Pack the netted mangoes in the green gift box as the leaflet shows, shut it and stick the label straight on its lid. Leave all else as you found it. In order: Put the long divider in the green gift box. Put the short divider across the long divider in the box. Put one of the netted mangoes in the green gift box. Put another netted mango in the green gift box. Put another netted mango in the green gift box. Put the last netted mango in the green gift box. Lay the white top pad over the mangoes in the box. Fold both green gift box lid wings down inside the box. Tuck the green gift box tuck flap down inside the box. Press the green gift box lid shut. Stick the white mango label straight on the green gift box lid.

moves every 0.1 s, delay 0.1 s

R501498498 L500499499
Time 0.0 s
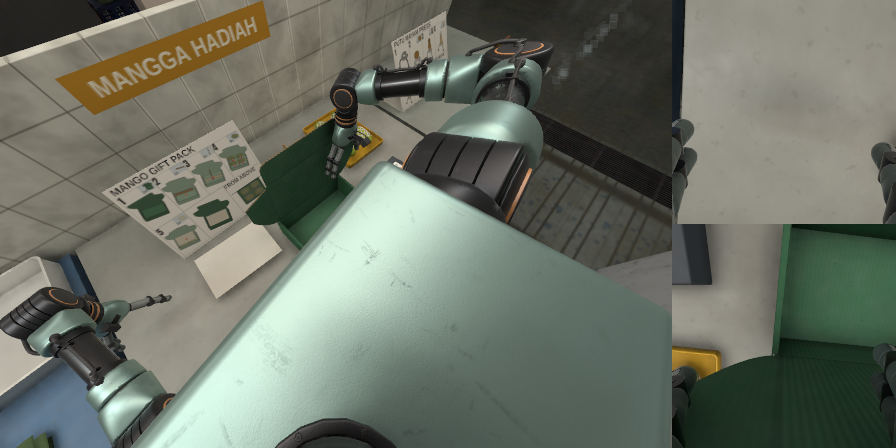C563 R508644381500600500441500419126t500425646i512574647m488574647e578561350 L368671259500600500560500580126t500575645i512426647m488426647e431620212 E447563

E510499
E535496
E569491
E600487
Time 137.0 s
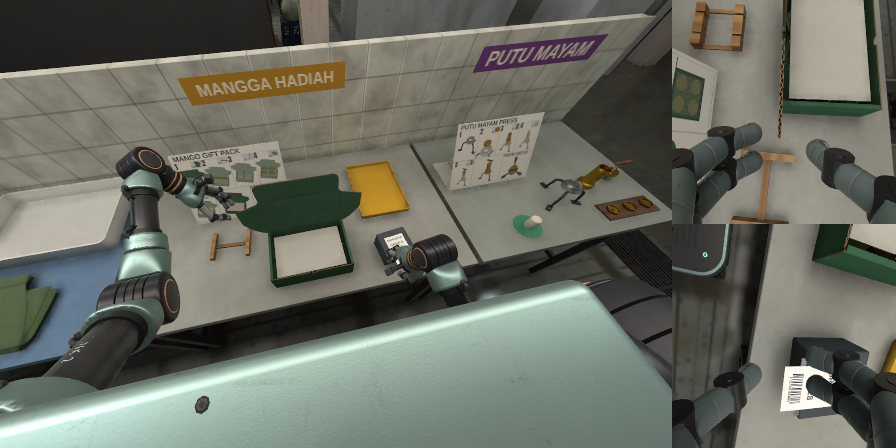C558 R546667325487597519458477588033t500475646i512524646m488524646e579628236 L415649353546588510521500402032t500525646i512476646m488477646e414609273 E488558

R481472562489505509500
R487471561489505510500 L501498498
R491470560490505511500
R491469561490505511500
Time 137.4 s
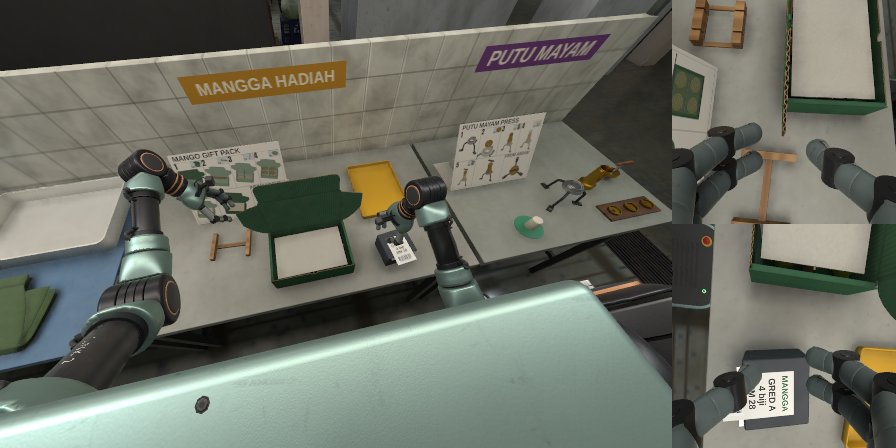C558 R540657347476597506466486593033t500475646i512524647m488524646e574627271 L415649352546588510521500402032t500525646i512476646m488477646e413609271 E488558

R491471560490506511500
R490473559489506512500
R483485552490506512500
R477500541491506511500
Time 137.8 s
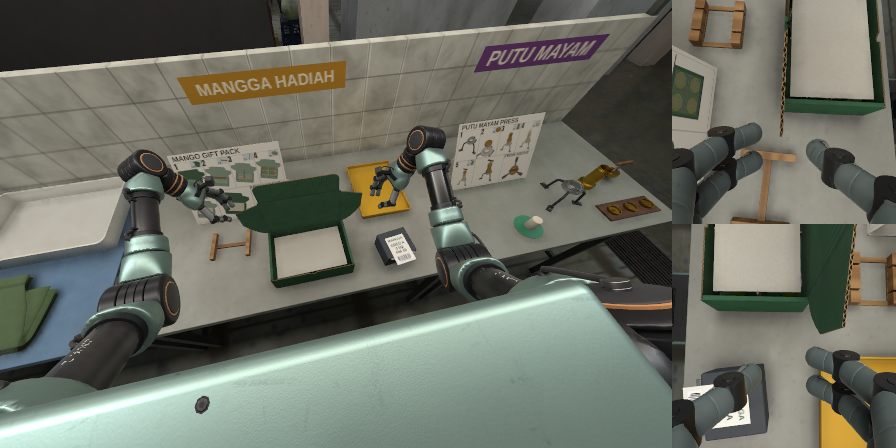C558 R533648373458591492476498597033t500475646i512524646m488524646e569614298 L415649352546588510521500402032t500525646i512476646m488477646e413609271 E488558

R481505523494504508500
hold
hold
hold
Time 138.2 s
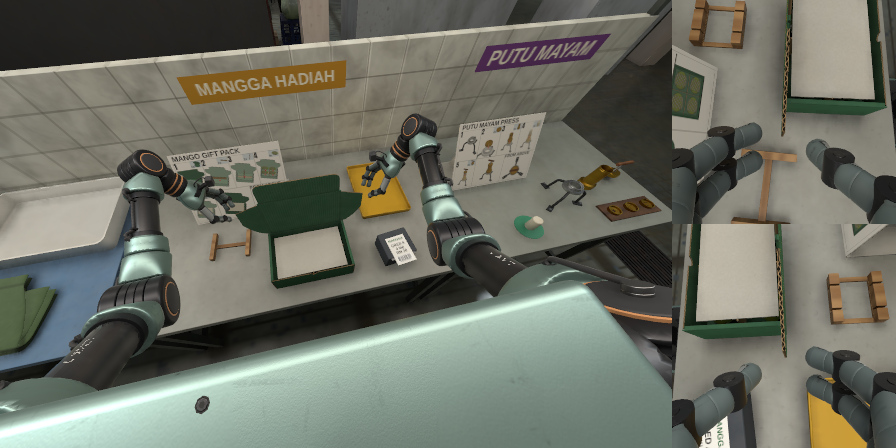C558 R530649377454588489479501598033t500475646i512524646m488524646e566609304 L415649352546588510521500402032t500525646i512476646m488477646e414609271 E488558

hold
hold
R500501500 L500500501
R500500501 L499499501
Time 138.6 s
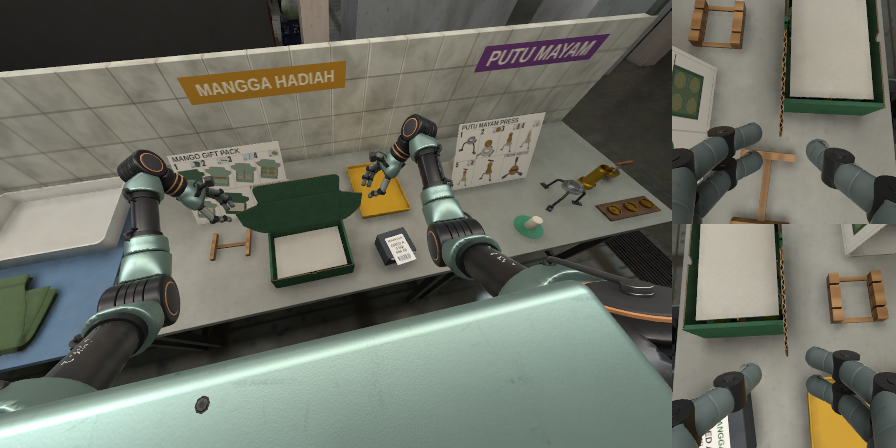C558 R530649377454588490479500598033t500475646i512524647m488524646e566609304 L415649352546588510521500402032t500525646i512476646m488477646e413609271 E488558

hold
hold
R500499498
hold
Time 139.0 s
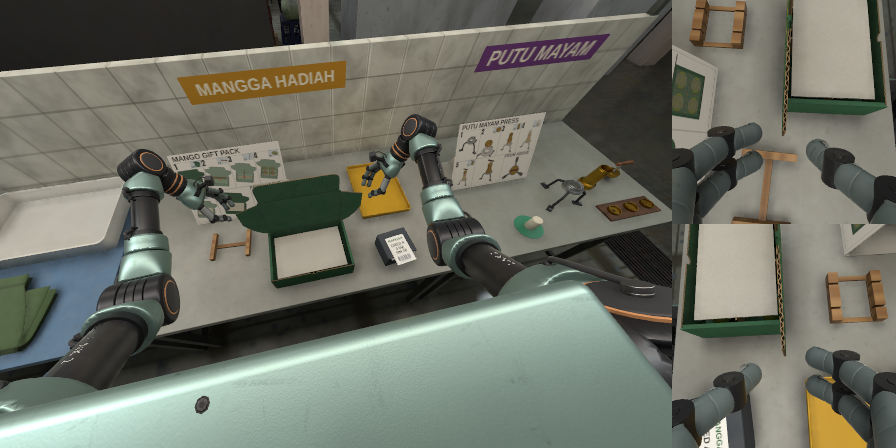C558 R530649377454588490479500598033t500475646i512524647m488524646e565609305 L415649352546588510521500402032t500525646i512476646m488477646e413609272 E488558

R497505497 L503505499500499500500
R489516495500502499500 L508518500500498500500
R484524494499502499500 L513527500
R484527494 L515528501499499500500
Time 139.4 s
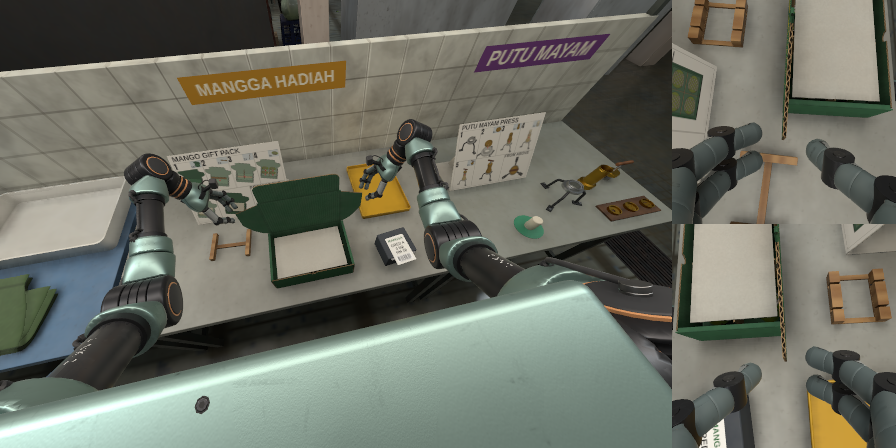C558 R525657376454588490480501598033t500475646i512524647m488524646e563611303 L418657353546588510523499403032t500525646i512476646m488477646e416611271 E488558

R487524496 L513524502
R489521497 L512520502
R491516497t500506500i500495500m500496501 L509516500t500495500i500504500m500504500
R496508497 L505508499
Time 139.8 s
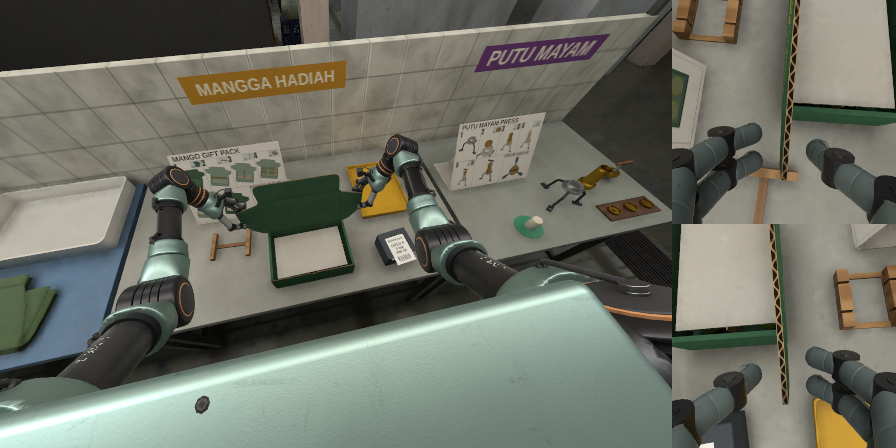C558 R521665375454588490480501598031t500475646i512523646m488524646e559612302 L422665354546588510523499403031t500525646i512476646m488477646e420612271 E488558

R499502498m500496500 L502503499t500495500i500504500
Rt500506500i500495500m500494500 Lt500495500i500504500m500504500
R500499499t500506500i500495500m500494500 Lt500495500i500504500m500504500
Rt500506500i500495500 Lt500495500i500504500
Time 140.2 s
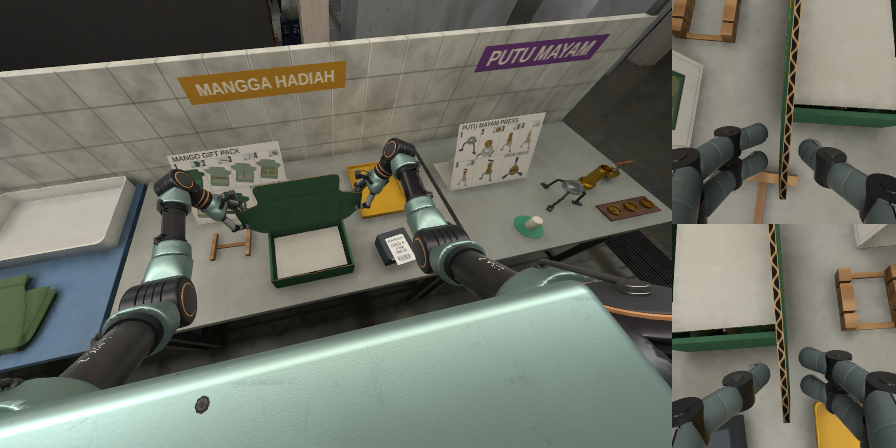C558 R521666375454588490480501598017t500483646i512517647m488518647e558612302 L423666354546588510523499403019t500518645i512481646m488482646e420612272 E488558

Rt500506500i500495500m500495500 Lt500495500i500504500m500504500
Rt500506500i500495500m500494500 Lt500495500i500504500m500504500
Rt500506500i500495500m500494500 L501498498t500495500i500504500m500504500
R500498497t500506500i500495500m500494500 L501498497t500495500i500504500m500504500
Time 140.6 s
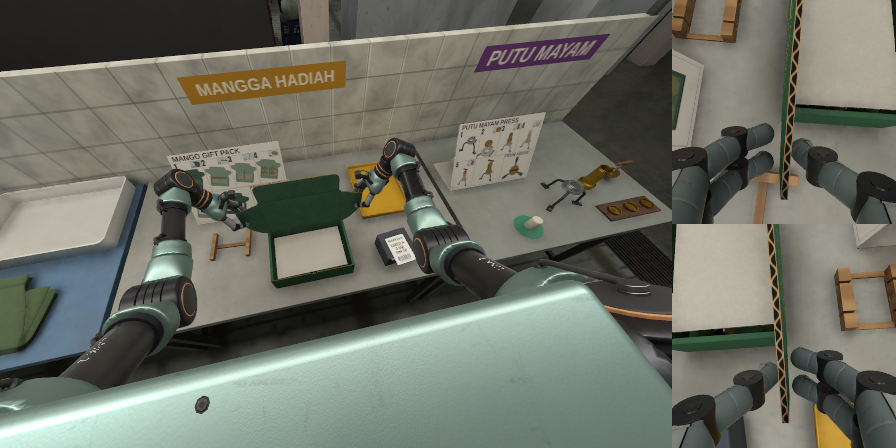C558 R521666375454588490480501598005t500490646i512512647m488512647e558612302 L423666354546588510523499403009t500512645i512486646m488486646e420612272 E488558

R500497497i500495500m500494500 Lt500495500i500504500m500504500
Rt500501500i500495500m500499500 Lt500495500i500504500m500504500
Rt500509496i500494498m500493497 Lt500496500i500504500m500504500
Rt500519490i500487494m500486493 Lt500499500i500504500m500499500
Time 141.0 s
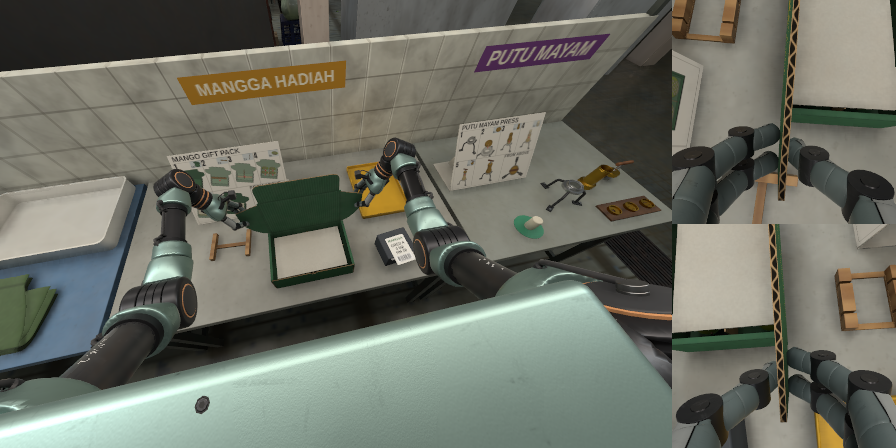C558 R521665375454588490480501598000t500493646i512509647m488509647e558612301 L423665354546588510523499403001t500507646i512490647m488490647e420612271 E488558

R500499498500501500500t500527483i500481489m500479489 Lt500497499i500501500m500501500
R501498494500506500500t500526483i500480489m500479489 L501499494500494500500t500487493i500509496m500509496
R501498489498513500500t500527483i500479489m500478489 L503499489499487499500t500478487i500516492m500517492
R501498482497520501500t500526484 L506499482497480498500t500474483i500520489m500521489
R501499478496525502500 L508499480497475497500t500476485
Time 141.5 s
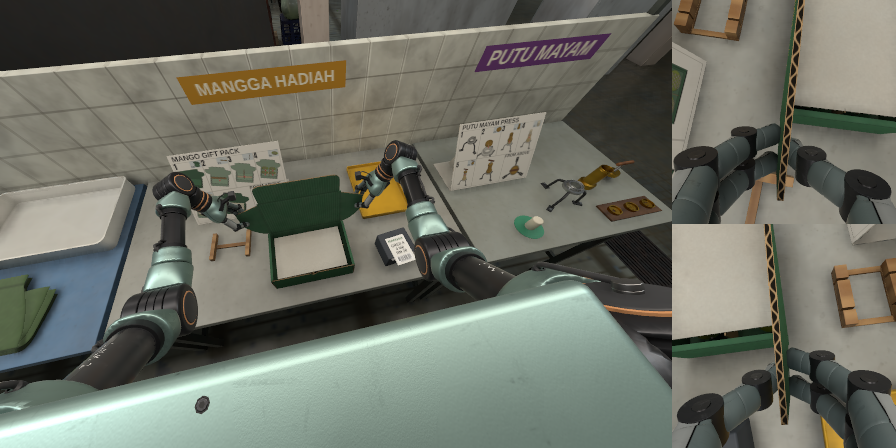C558 R521665372454588494493503600000t500494645i512508646m488509647e561618294 L424666351545588514535498406000t500505645i512491646m488490646e421617263 E488558

R498500475496529504500i500480490 L511500478497471495500
R495500475495531505500 L514500478498469493500i500518491m500521490
R492501475495533507500 L518501480499467491500
R490502476495533509500 L520502482499467490500
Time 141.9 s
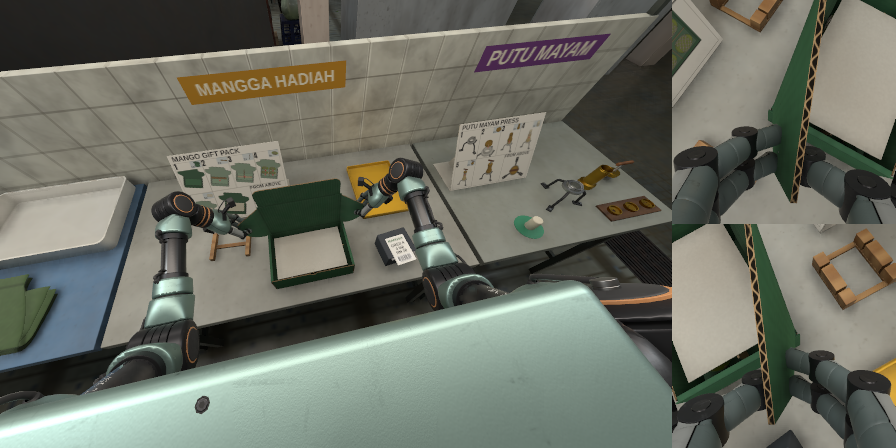C558 R520666363450586510535509593000t500494645i512508646m488509647e565626277 L428666343541586530570491429000t500505645i512492646m488490646e423626246 E488558

R487503477496533511500 L522503485500467489500
R485503479497532512500 L522503487502467488500
R484504482498531513500 L523504490504468487500
R484504485499529513500 L522504493505471487500
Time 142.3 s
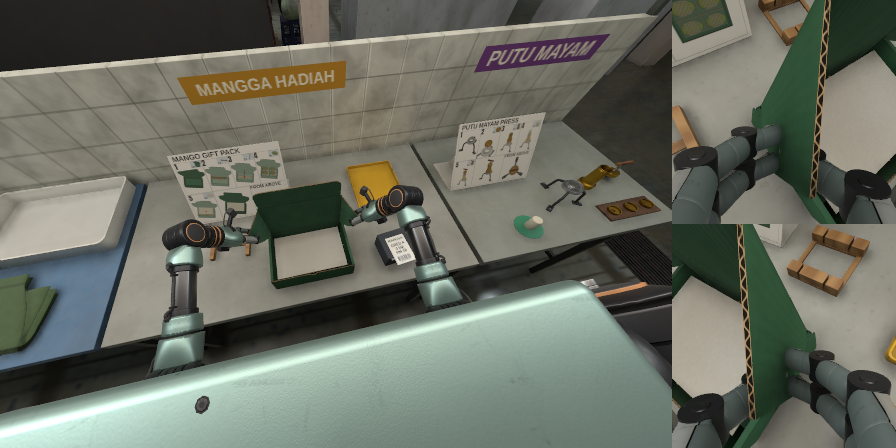C558 R514667355447578533574523563000t500493646i512508646m488508646e562631258 L437668338534578552594477474000t500506645i512491646m488491645e433631230 E488558

R485503488500526512500 L519503496505474488500
R485502491500522511500 L517503498505477490500t500475484m500519491
R490501495500514508500 L511501500504486494500
L506501500
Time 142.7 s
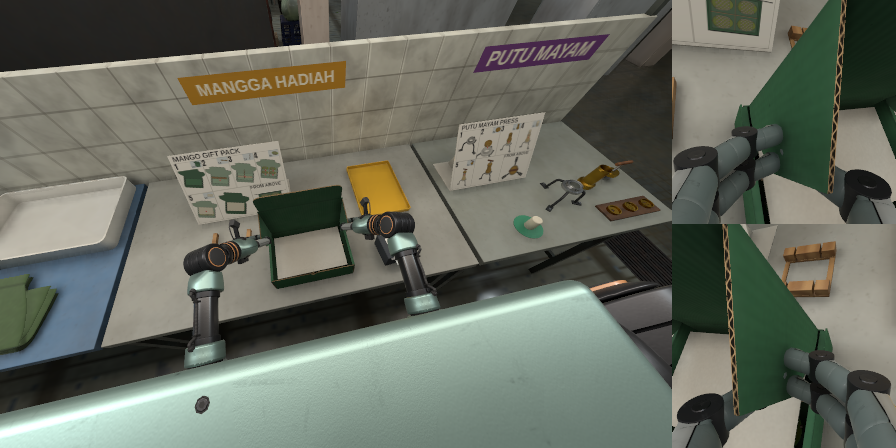C558 R509668352450571550586535537000t500493646i512508646m488508646e554632246 L443669338524571566594465503000t500506646i512492646m488491645e446632222 E488558

hold
hold
R499504494506499503500 L503505494506501500500
R500510488512498504500 L504510487512501501500
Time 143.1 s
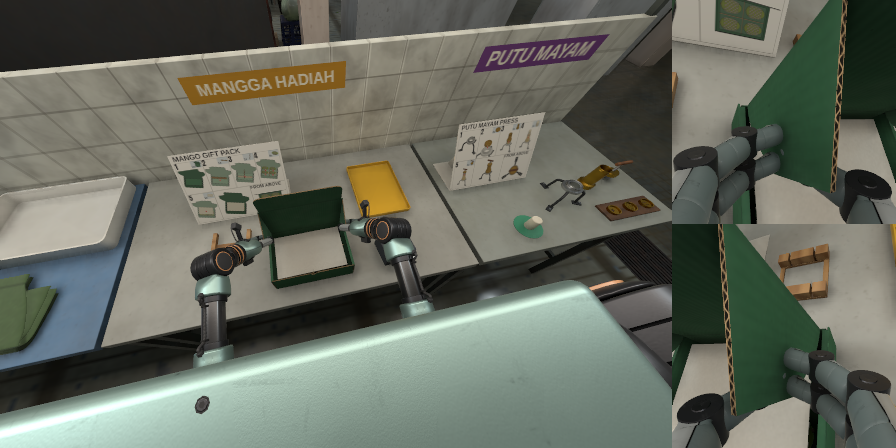C558 R509668352450570551586535536000t500493646i512508646m488508646e554631243 L443669338524570567594465503000t500507646i512492646m488491645e447632219 E488558

R501514484517498505500t500528482i500481490m500479490 L505514483517501502500
R500516484518498505500 L506516484519501503500
R501517485518499506500 L505517486519501503500
R501518487518499506500 L505518488518501503500
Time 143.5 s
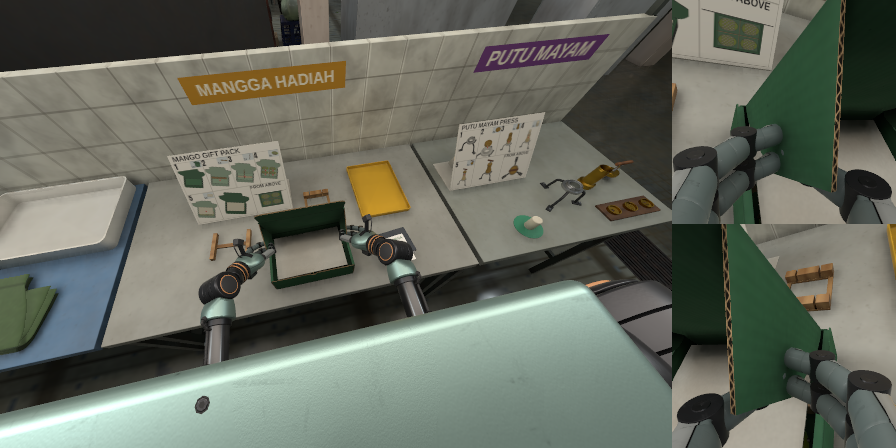C558 R510675346446551566584529546000t500493646i512508646m488509646e557630231 L445675332521551583595471494000t500506646i512491646m488491645e450630207 E488558

R502517489516499504500 L503517490516501503500
R501514492513499503500 L503514492513501502500
R501512493511498503500 L502512494511501502500
R502512495511497501500 L501512494510502504500
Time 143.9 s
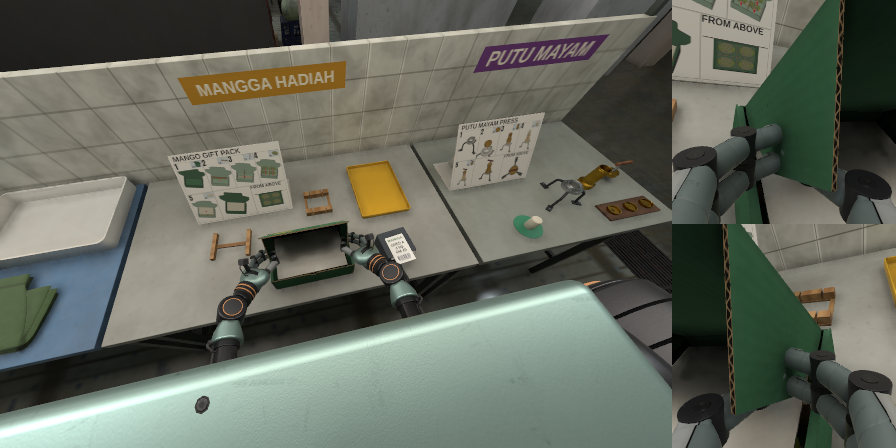C558 R510680344444537575583524550000t500493646i512508646m488508646e559629228 L445680329519536591596476490000t500506646i512491646m488491645e450629204 E488558

R503511496511496499500 L499511495509504506500t500477486i500516493m500516494
R503507497 L499508496506504504500t500490495i500507497m500507497
R501504498503497499500 Lt500501500i500499500m500499500
R499501499501498500500 Lt500502500i500498500m500498500
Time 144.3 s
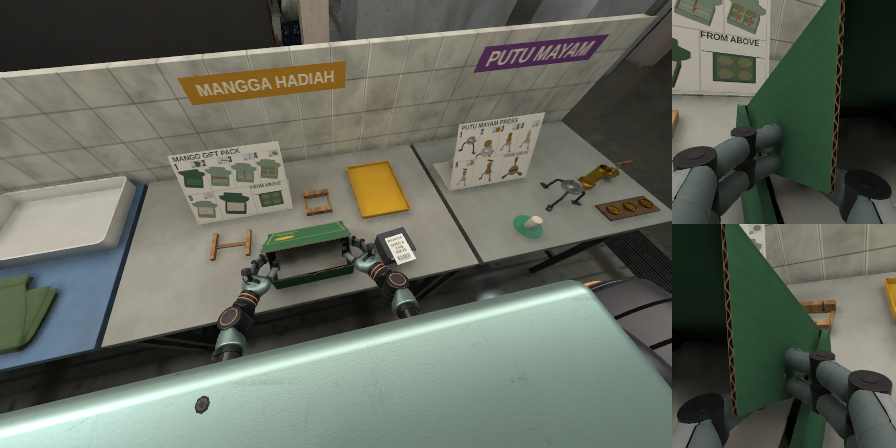C558 R512683343443529577582517555000t500493646i512508646m488508646e560629229 L445683328519528594597482485000t500507646i512491646m488490645e448629204 E488558

Lt500503500i500497500m500497500
L500500500t500503499i500496500m500496500
Lt500511499i500491500m500491500
Rt500529481 Lt500509500i500490501m500490501
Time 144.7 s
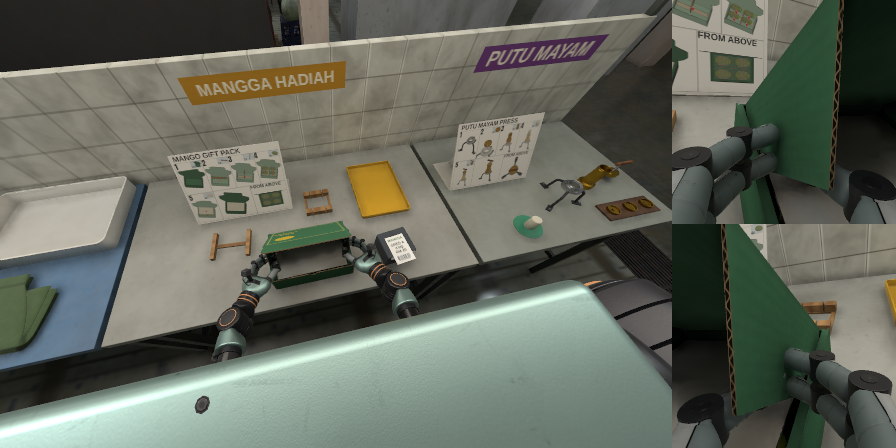C558 R511683343442528577582517555000t500493646i512508646m488508646e560629229 L445684328520528594597482485010t500512645i512486646m488485645e448629205 E488558

Lm500490501
Li500498501m500496501
Li500502500m500502500
Li500503500m500505500
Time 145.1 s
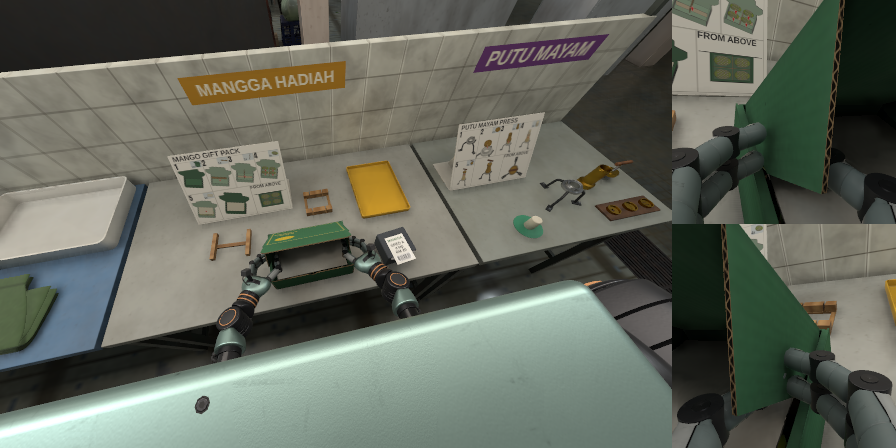C558 R511683343442528577582517555000t500493646i512508646m488508646e560629229 L445684328520528594597482484024t500519646i512479647m488477646e448629205 E488558

L500499499
L503499490
L506498479501500501500
L507495467503503501500
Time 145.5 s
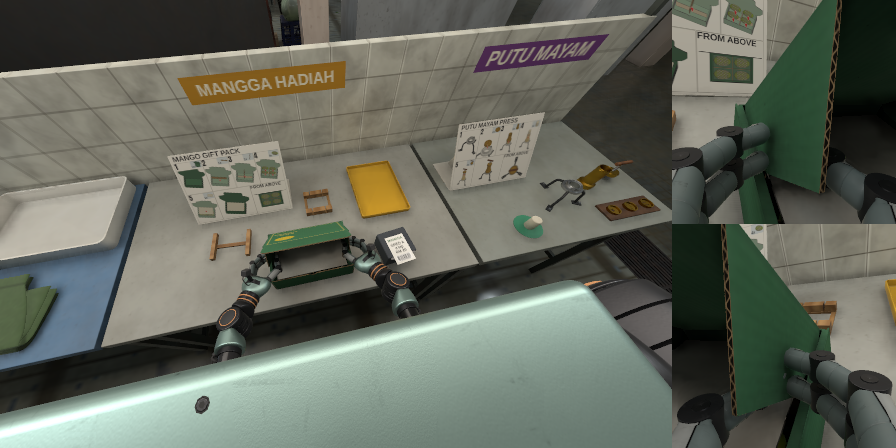C558 R511683343442528577582517555000t500493646i512508646m488508646e560629229 L446684325520528594597483484020t500519646i512482646m488481646e449628201 E488558

L505490462506508501500t500503500i500498500m500498500
L494478471510516502500t500511500i500489500m500490500
R499500499 L480463489514524504500t500516500i500484500m500484500
L472454507514530506500t500514500
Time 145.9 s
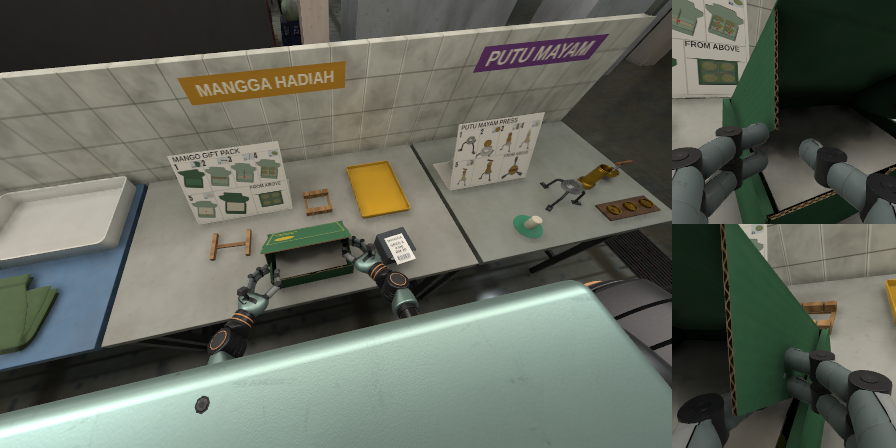C558 R511683343442528577582517555000t500493646i512508646m488509646e560629230 L445677313534519592594488468031t500525646i512477647m488477647e436625193 E488558

L472452517512532508500
Ri500481491m500480491 L479453524508531511500
L487452528504530514500
L500455530500528518500
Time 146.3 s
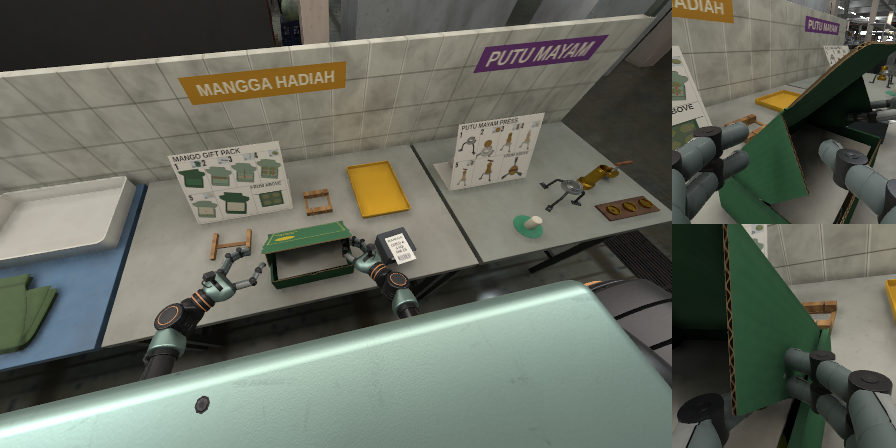C558 R512683343443528577582517555000t500493646i512508646m488508646e561629229 L437655321573516567566509425053t500536646i512466647m488466647e412623208 E488558

L513458531497527521500
L528466525493523525500
L540475517490518527500
L541481510489512527500
